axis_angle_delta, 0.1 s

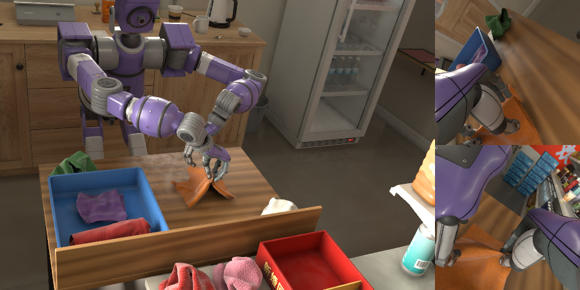R 583 172 89, 0 2 -100, 1 100 2, 0, tips 13 35 125, 19 50 125, 5 49 125, -13 47 121. L 486 162 80, 25 8 -97, 1 100 9, 42, tips 15 -19 124, 21 -76 125, 4 -75 125, -13 -76 121. Base. Camera 1634 -404 927, -75 41 -52, 39 91 16

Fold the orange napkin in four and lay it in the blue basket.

right position: 0.0 0.0 0.0; thumb: 0.3 2.0 -0.7; index: 0.1 -1.2 -0.5; middle: 0.0 -0.4 -0.2; ring: 0.0 0.0 0.0
left position: -0.1 -1.1 0.2; rotation: 0.93 -0.35 -0.07 6.5; gripper: 3.7; thumb: 0.0 -0.2 0.0; index: 0.0 0.2 0.0; middle: 0.0 0.1 0.0; ring: 0.0 0.5 0.0
base: 0.0 0.0 0.0
